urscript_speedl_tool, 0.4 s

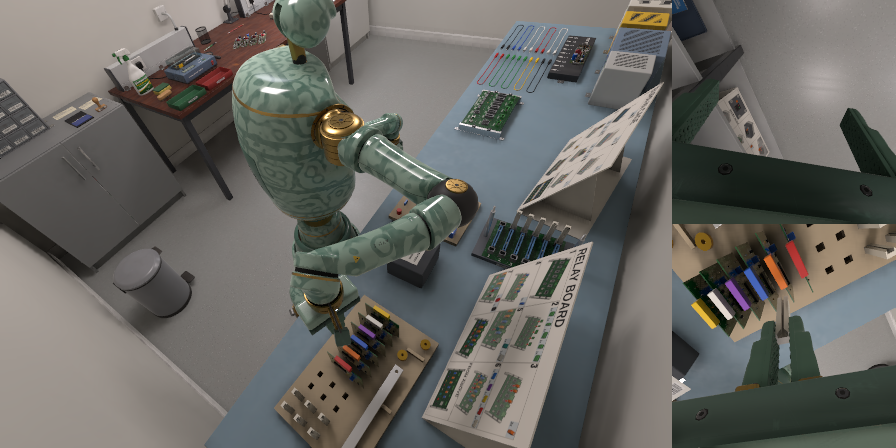R -101 663 277, 0 100 -1, -83 -1 -56, 11. L 95 991 1122, 0 100 0, -43 0 90, 110. Base. Camera 1697, -12 77 63, 99 15 0

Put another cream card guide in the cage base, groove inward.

speedl(in_tool([-0.013, -0.230, -0.067, -0.01, 0.01, 0.41]), a=5) # right
rq_move(241) # right
speedl(in_tool([0.000, 0.000, 0.000, 0.00, 0.00, 0.00]), a=5) # left
rq_move(0) # left
set_base([0.000, 0.000, 0.000])
